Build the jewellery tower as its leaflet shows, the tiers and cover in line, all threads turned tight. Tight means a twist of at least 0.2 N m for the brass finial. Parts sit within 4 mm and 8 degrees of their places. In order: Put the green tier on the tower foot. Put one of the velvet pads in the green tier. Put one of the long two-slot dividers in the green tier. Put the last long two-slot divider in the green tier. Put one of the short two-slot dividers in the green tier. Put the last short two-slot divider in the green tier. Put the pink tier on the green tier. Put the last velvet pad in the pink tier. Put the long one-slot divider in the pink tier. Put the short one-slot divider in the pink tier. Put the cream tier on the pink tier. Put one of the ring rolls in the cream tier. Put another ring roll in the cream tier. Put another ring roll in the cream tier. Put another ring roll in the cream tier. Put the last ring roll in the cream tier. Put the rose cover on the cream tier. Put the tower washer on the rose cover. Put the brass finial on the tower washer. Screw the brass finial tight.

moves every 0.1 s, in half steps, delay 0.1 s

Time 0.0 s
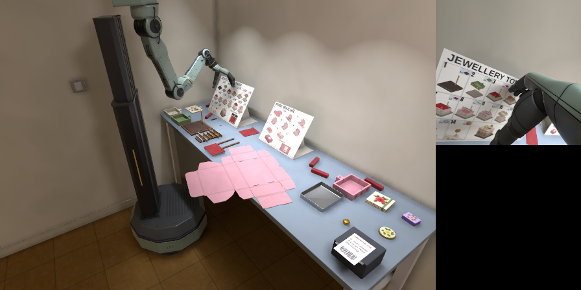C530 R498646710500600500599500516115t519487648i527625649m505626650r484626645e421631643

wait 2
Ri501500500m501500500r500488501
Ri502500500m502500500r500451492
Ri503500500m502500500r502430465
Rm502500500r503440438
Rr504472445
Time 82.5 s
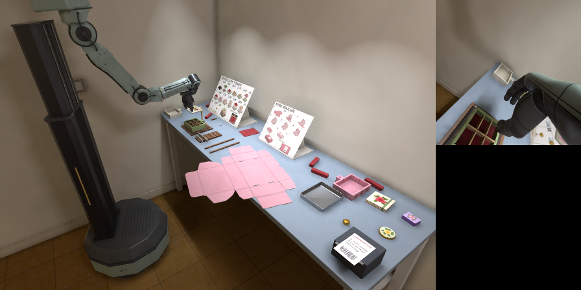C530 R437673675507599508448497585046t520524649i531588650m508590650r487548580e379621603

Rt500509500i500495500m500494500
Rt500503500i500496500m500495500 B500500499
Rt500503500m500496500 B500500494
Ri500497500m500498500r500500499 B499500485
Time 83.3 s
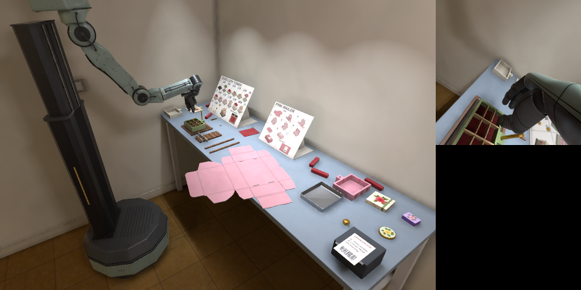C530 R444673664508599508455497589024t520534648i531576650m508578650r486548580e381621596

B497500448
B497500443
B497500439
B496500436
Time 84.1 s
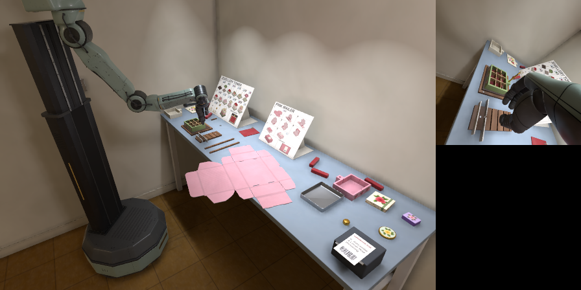C530 R465673615510599505488496599022t520535649i531576650m508577650r487548580e382621573

B497500443
B497500448
B497500454
B498500462
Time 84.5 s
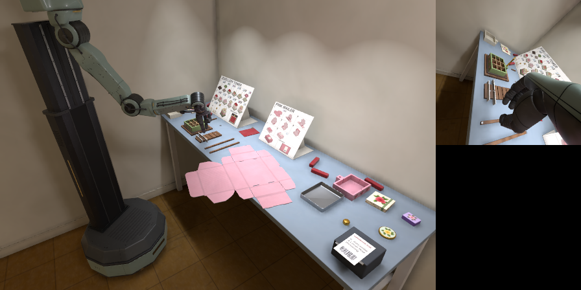C530 R468673588511599503505496600022t520535649i531576650m508577650r487548580e380621561

B498500469
R501500503 B498500477
B499500485
hold
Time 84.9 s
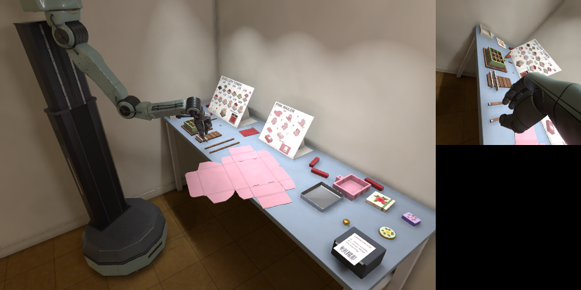C530 R468673572511599502515496599022t520535649i531576650m508577650r487548580e378621555

hold
hold
B502500498
B506500494
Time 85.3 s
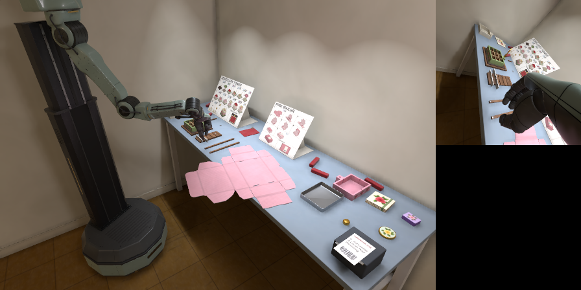C530 R468673571511599502517496599022t520535649i531576650m508577650r487548580e378621554

B512500489
B519500483
B526499477
R502502496 B532499471
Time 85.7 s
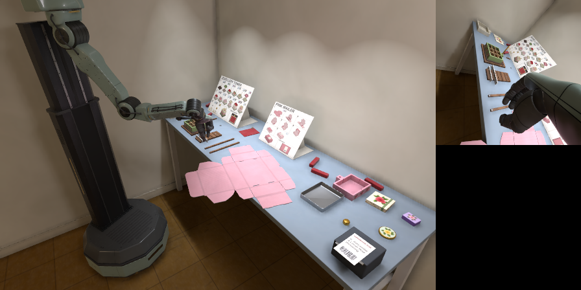C530 R473673561511599501521497598022t520535649i531576650m508577650r487548580e383621546

B537499467
B543499462
R501500498 B548498457
B552498452
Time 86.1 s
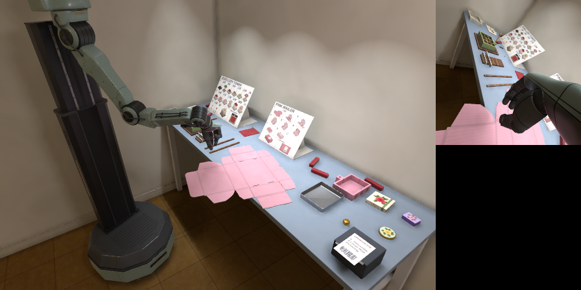C530 R485673533511599500531497595022t520535649i531576650m508577650r487548580e395621527

B555498449
R500500496 B558497447
B561497443
B562497443
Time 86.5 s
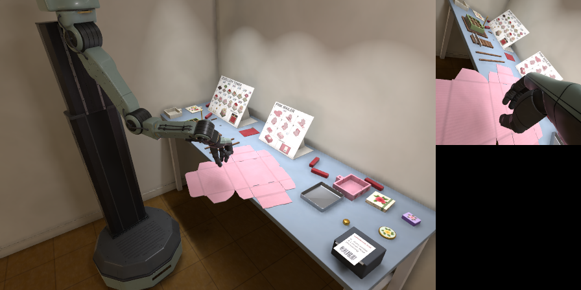C530 R496673496511599498545497589022t520535649i531576650m508577650r487548580e404621506

B563497442
B564496441
B564496441
B562497444
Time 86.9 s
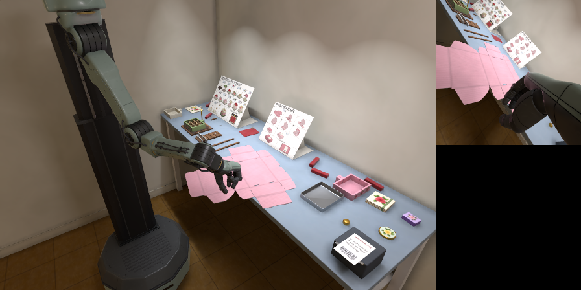C530 R501673447510599496560497580022t520535649i531576650m508577650r487548580e413621474

B560497447
B557497447
B554497449
R499500502 B551497454
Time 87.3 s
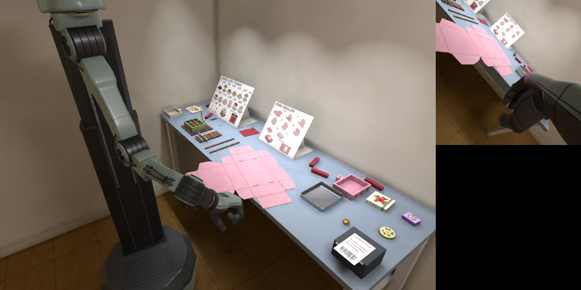C530 R497673395510599495574496567022t520535649i531576650m508577650r487548580e416621435

B547498458
B541498463
B536498467
B530498473
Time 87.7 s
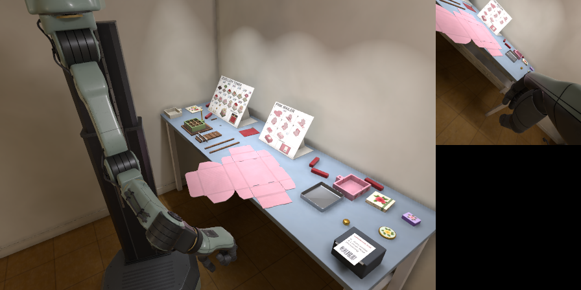C530 R490674364509599494581496558022t520535649i531576650m508577650r487548580e414621417

B524499480
R501498503 B518499486
R502498505 B511499490
B505499495
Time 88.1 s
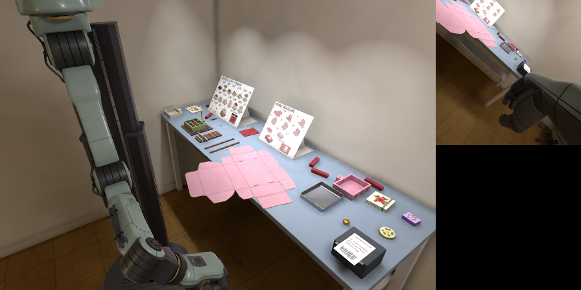C530 R485674346509599493585496552022t520535649i531576650m508577650r487548580e413621403

R500498504
hold
hold
hold
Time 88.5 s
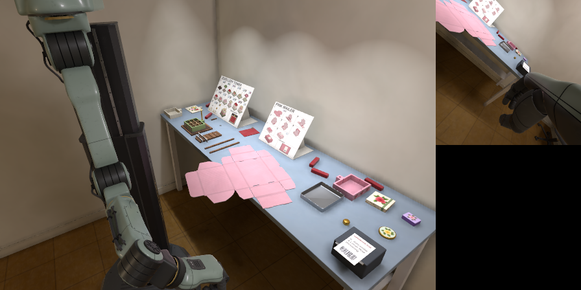C530 R484673345508599493585496552022t520535649i531576650m508577650r487548580e412621402

hold
hold
hold
B500500500
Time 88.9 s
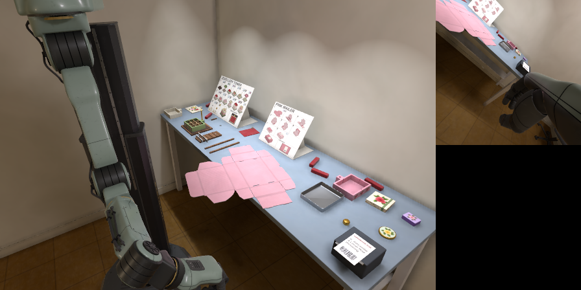C530 R484673344508599493586496552022t520535649i531576650m508577650r487548580e412621402

B501500502
B504500506
B507500512
B510500518
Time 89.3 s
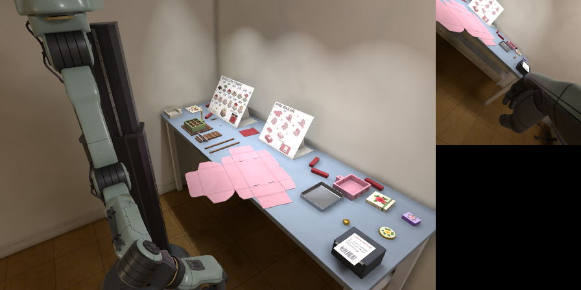C530 R484673344509599493585496552022t520535649i531576650m508577650r487548580e413621402

B513500523
R502500501 B516500528
B519501533
B522501537
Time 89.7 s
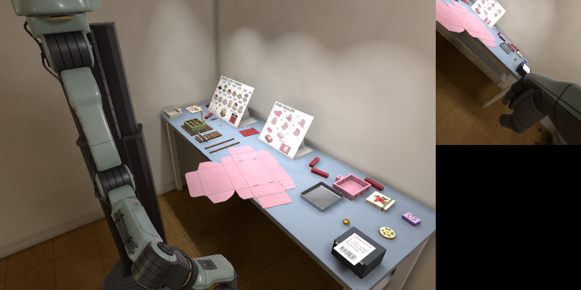C530 R492673345509599493582496557022t520535649i531576650m508577650r487548580e417621398

B524501541
B526501546
B529502551
R502500501 B532502554
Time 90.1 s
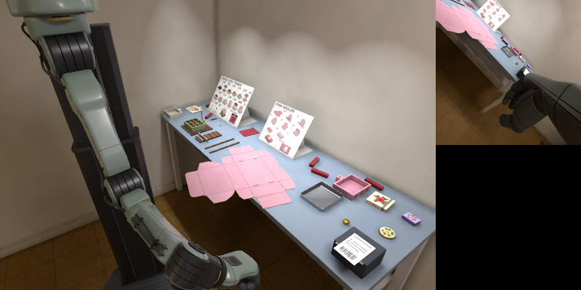C530 R508673347510599494576496565022t520535649i531576650m508577650r487548580e427621392

B534502556
B536503559
B537503562
B539503562
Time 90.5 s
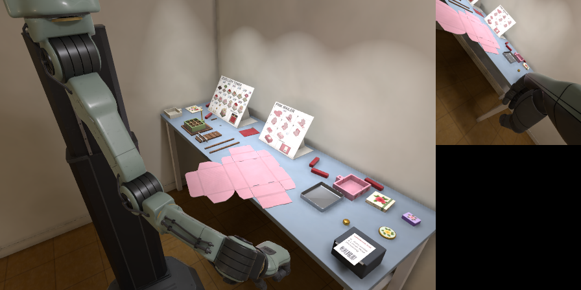C530 R532673357510599496562496578022t520535649i531576650m508577650r487548580e447621385

B540504564
B542504567
R502502501 B543504565
B544504565
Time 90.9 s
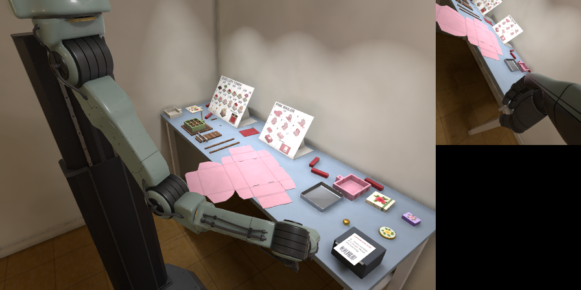C530 R553673370511599498547496588022t520535649i531576650m508577650r487548580e462621383

B545504567
B545504567
B545504567
B545504567
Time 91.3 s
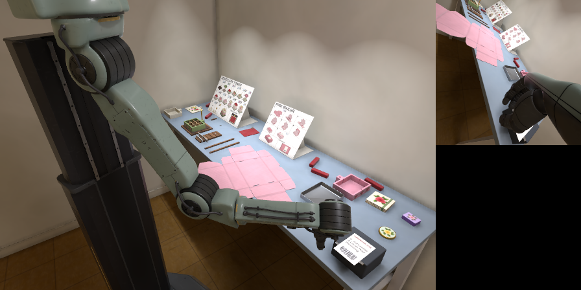C530 R578673392511599501525496597022t520535649i531576650m508577650r487548580e489621383

B545504567
B544504567
B544504566
B543504564
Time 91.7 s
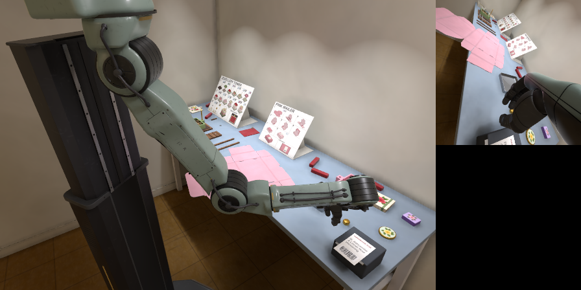C530 R595673416510599503503496600022t520535649i531576650m508577650r487548580e510621389

B542504563
B541504561
B540503559
B539503556
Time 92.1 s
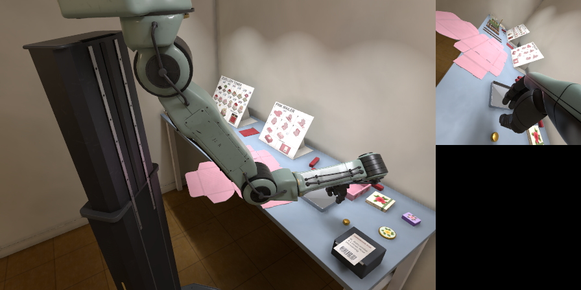C530 R604673440510599505485496599022t520535649i531576650m508577650r487548580e524621396

B537503553
B535503550
B532502545
R498498499 B530502542
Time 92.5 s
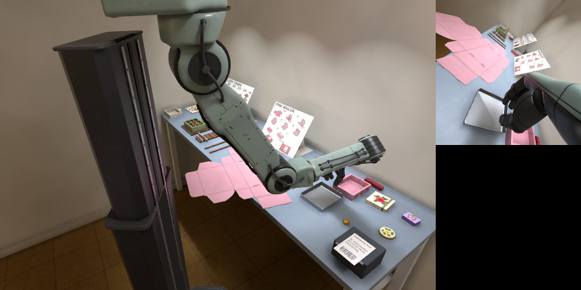C530 R610673465509599507467496594022t520535649i531576650m508577650r487548580e538621406

B528502539
B527501535
B524501529
B521501527
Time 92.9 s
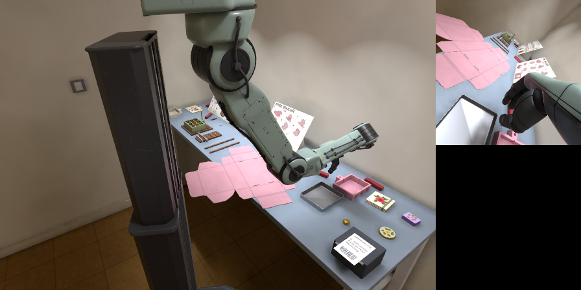C530 R611673486508599508453497588022t520535649i531576650m508577650r487548580e550621418

B518501525
B515501521
B512501517
R502500496 B510501513
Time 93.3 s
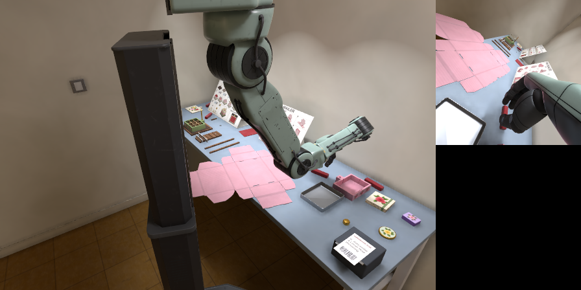C530 R611673496507599508447497585022t520535649i531576650m508577650r487548580e554621423

R502500496 B507500510
B504500506
hold
hold
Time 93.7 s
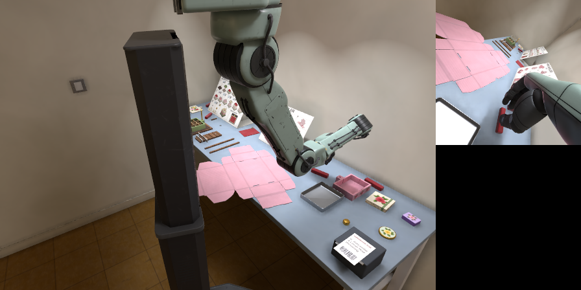C530 R612674500507599509445496583022t520535649i531576650m508577650r487548580e557621426

R511510492503500495500 B500500500
R526526483506502487500
R543544474509502480500
R554556466515502474500
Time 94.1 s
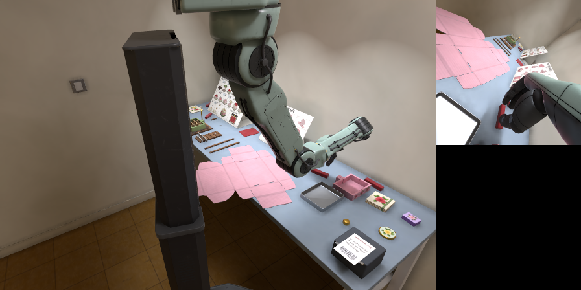C530 R616677497513598512445497584022t520535649i531577650m508577650r487548580e556623423

R557560463516504470500
R554558466514504471500
R535548477509502482500
R516536490504502491500
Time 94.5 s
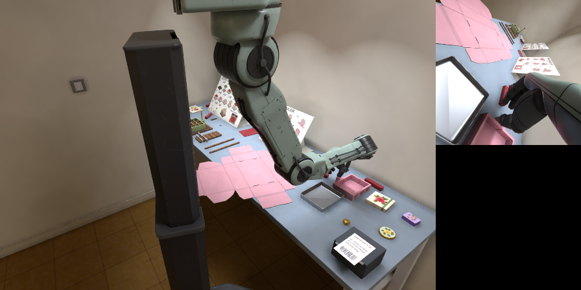C530 R629690490532592521447499585022t520535649i531576650m508577650r487548580e554625417

R505520498
R500506500499500497500
hold
hold
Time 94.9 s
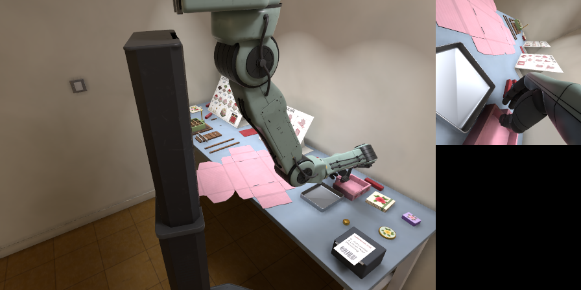C530 R630693490535591522447500585022t520535649i531577650m508577650r487548580e554625417

hold
hold
R500516500
R500532500
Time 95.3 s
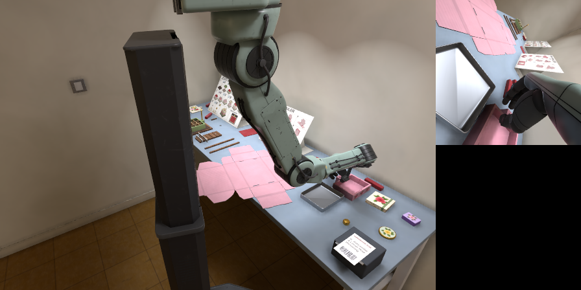C530 R630695490535591522447500585022t520535649i531577650m508577650r487548580e554625417

R500536500
R499532497
R499520497
hold
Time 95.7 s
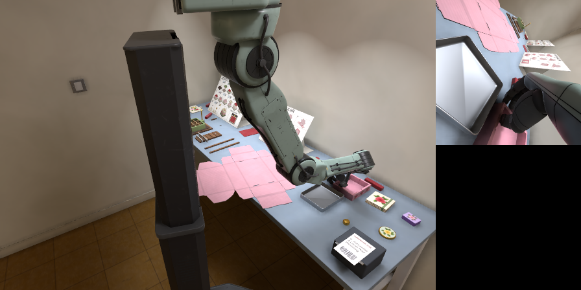C530 R630701490535591522447500585022t520535649i531577650m508577650r487548580e556624418

hold
Rt500502500i500497500m500499500
Rt500505500i500494500m500495500
hold
Rt500505500i500494500m500495500
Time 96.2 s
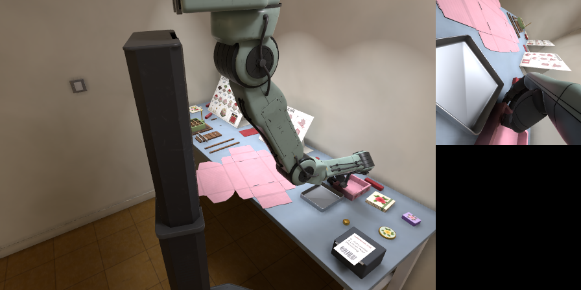C530 R630701490535591522447500585016t520538649i531573650m508574650r487548580e556624418

Rt500505500i500494500m500495500
Ri500494500m500495500
Rt500505500i500493500m500495500
Rt499500500i500499499m500495500
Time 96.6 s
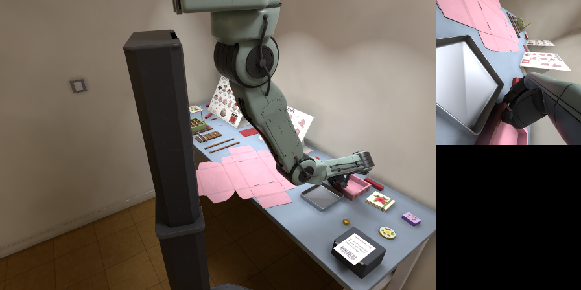C530 R630701490535591522447500585006t520543649i531567651m508568650r487548580e556624418

Rm500498500
Rt501510497i498493497m499497498r500500499
Rt502520493i498489497m499494496r500500496
Rt503527490i497486496m499490495
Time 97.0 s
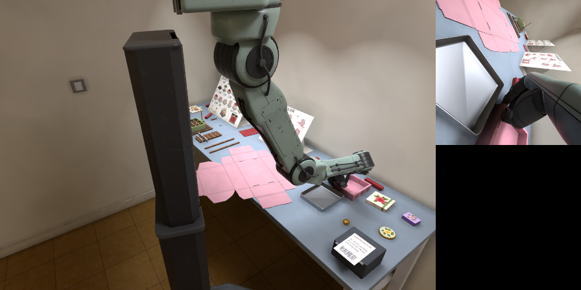C530 R630701490535591522447500585004t519542649i531565650m508566650r487548580e556624418

Ri497487495m499490495r500500496
Rr500500497
R500498500r500500497
R500490500r500500497
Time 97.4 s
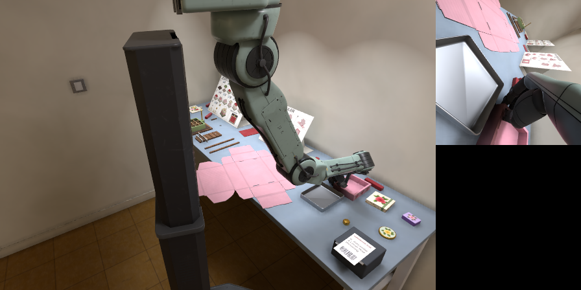C530 R630701490535591522447500585001t519544649i531564650m508565649r487548575e556624418

R500480500r500501497
R500468500r500501497
R500460500
R500464500r499501497
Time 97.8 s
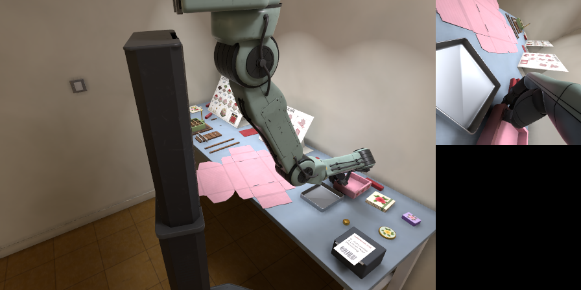C530 R630697490535591522447500585001t519544649i531564650m507565649r487549571e555625417

R500474500
R500486500
Rr500502499
hold
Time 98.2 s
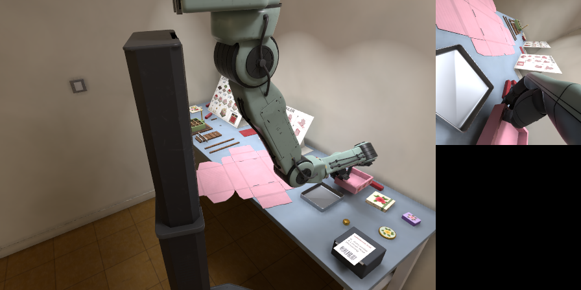C530 R630691490534591522447500585001t519544649i531564650m507565649r486550568e554625417

hold
hold
R488490507500498500500
R471482515500494500500
R446476525501488498500
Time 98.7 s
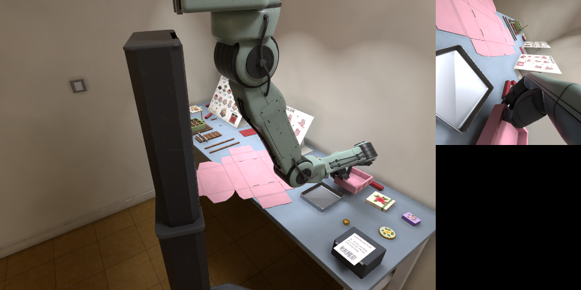C530 R628690491534591522446500584001t519544649i531564650m507565649r486552567e552626417

R426474536500484500500
R417472540500482500500
R413472543500480500500
R412472545500480500500
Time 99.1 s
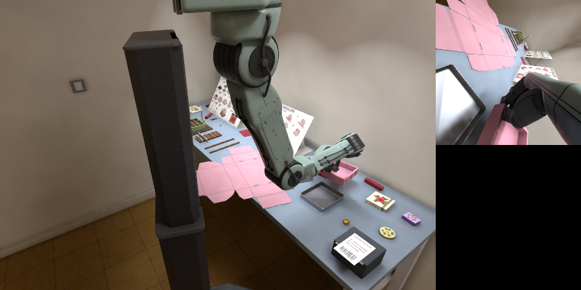C530 R614685498532591526437500578001t519544649i531564650m507565649r486552567e545629417

R413470543500480500500
R413470543500480500500
R412470545501480503500
R412470545501480503500
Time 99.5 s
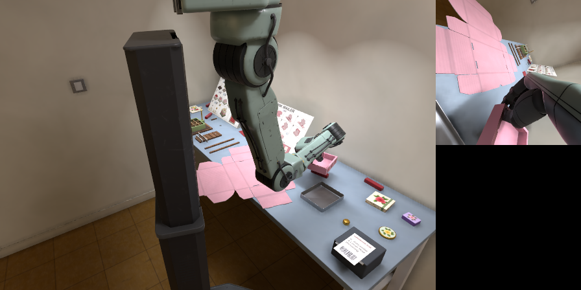C530 R594678507529591530426501568001t519544649i531564650m507565649r486552567e538630418

R413470543502480501500
R413472543500480500500
R413470543500480500500
R413470543502478501500
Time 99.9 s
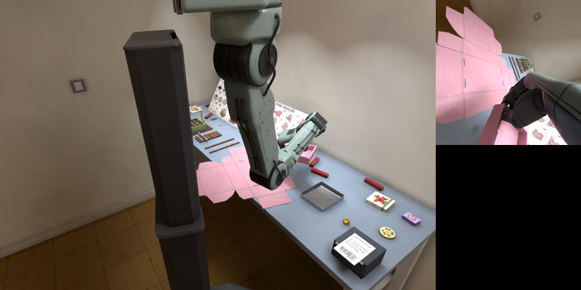C530 R575672517524591533417501556001t519544649i531564650m507565649r486552567e534631421

R413470543501480503500
R414470546499480502500
R414470546500480500500
R415470544502480501500
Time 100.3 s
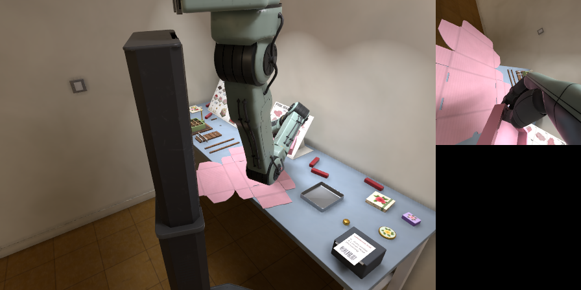C530 R555666527518591536409501542001t519544649i531564650m507565649r486552567e531630426

R413470543502480501500
R413468543502480501500
R413470543501480503500
R419472541501480503500
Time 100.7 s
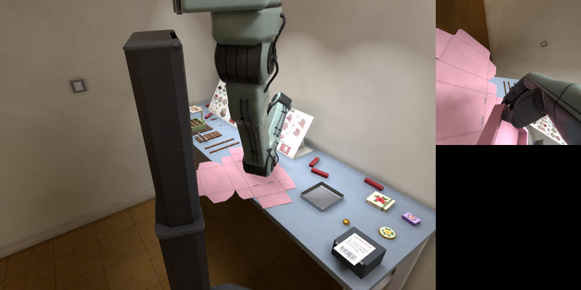C530 R535659537512591539404501528001t519544649i531564650m507565649r486552567e528628434

R427474536500482500500
R445480527500488500500
R465486519502492501500
R483492507
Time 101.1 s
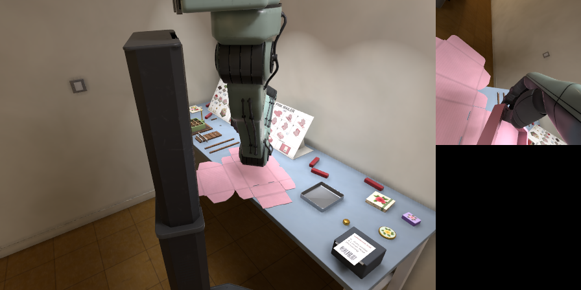C530 R519654545507591540401501516001t519544649i531564650m507565649r486552567e525624443

hold
hold
hold
hold
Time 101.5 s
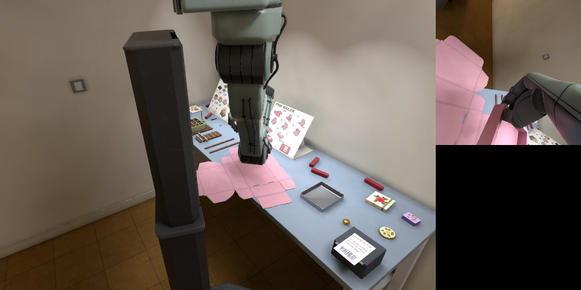C530 R517653546506591541401500514001t519544649i531564650m507565649r486552567e525624444

B499500496
B496500488
B493500478
R501498498 B491500470
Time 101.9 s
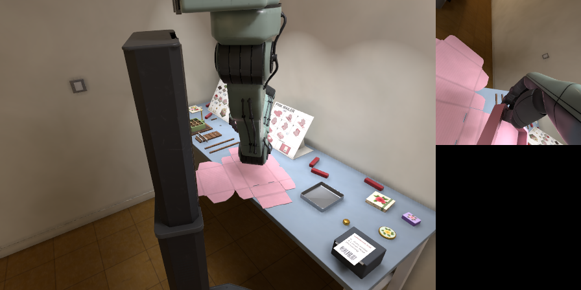C530 R520653546507591540401500517001t519544649i531564650m507565649r486552567e525624442

B489500463
B486501457
B484501450
R501500498 B483501446
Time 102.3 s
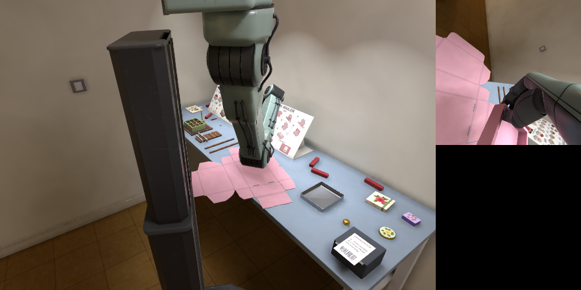C530 R533653540512591539404500529001t519544649i531564650m507565649r486552567e526624437

B481501442
B480501438
B480501435
B480501435
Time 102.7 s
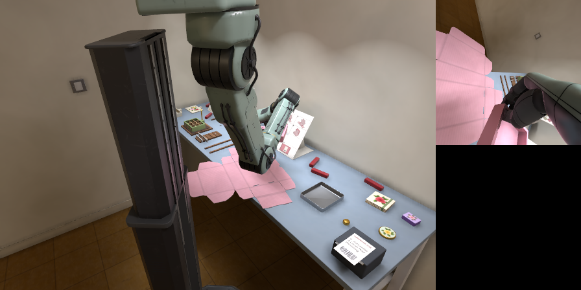C530 R551653529519591536411500546001t519544649i531564650m507565649r486552567e525624429

B480501435
R500498500 B480501437
B481501439
B482501444
